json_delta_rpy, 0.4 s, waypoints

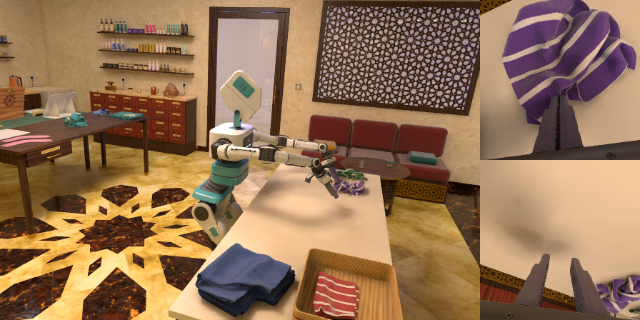R 698 -41 82, 52 32 -79, -52 86 1, 34. L 698 382 18, 50 -23 -83, -42 -91 0, 2. Base. Camera 728 -2003 857, -29 91 -30, 95 31 5

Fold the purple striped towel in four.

{"right": {"position": {"x": 0.4, "y": 0.3, "z": -0.4}}, "left": {"position": {"x": -6.7, "y": 5.3, "z": 6.0}, "rotation": {"roll": 0.1, "pitch": 0.1, "yaw": -1.0}, "grip": 0.03}, "base": {"forward": 0.1, "left": -0.1, "turn_left": 0.0}}
